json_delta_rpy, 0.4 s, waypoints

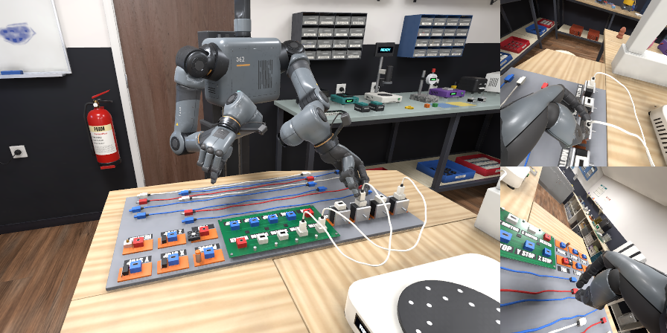R 402 -349 101, -5 -31 -95, 56 -80 22, 0, tips 17 37 124, 24 56 125, 6 44 75, -13 40 67. L 675 -70 85, 67 -23 -70, 6 -93 36, 0, tips 12 -34 122, 24 -55 123, 6 -45 63, -14 -42 56. Base. Camera 1033 -676 444, -74 53 -41, 58 81 -1

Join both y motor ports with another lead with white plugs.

{"right": {"position": {"x": 2.5, "y": 0.3, "z": -0.9}, "rotation": {"roll": 0.0, "pitch": 0.1, "yaw": 0.0}, "thumb": {"thumb_x": 0.0, "thumb_y": -0.3, "thumb_z": 0.1}, "index": {"index_x": 0.2, "index_y": -0.1, "index_z": 0.0}, "middle": {"middle_x": 0.0, "middle_y": 0.0, "middle_z": 0.1}, "ring": {"ring_x": -0.1, "ring_y": 0.0, "ring_z": -0.6}}, "left": {"position": {"x": 2.9, "y": 1.8, "z": -13.1}, "rotation": {"roll": 1.8, "pitch": -0.1, "yaw": -1.2}, "thumb": {"thumb_x": 7.1, "thumb_y": -21.9, "thumb_z": -8.0}, "index": {"index_x": -2.0, "index_y": 20.1, "index_z": -10.0}, "middle": {"middle_x": 0.0, "middle_y": 0.0, "middle_z": 0.1}, "ring": {"ring_x": 0.1, "ring_y": 0.1, "ring_z": 0.0}}}
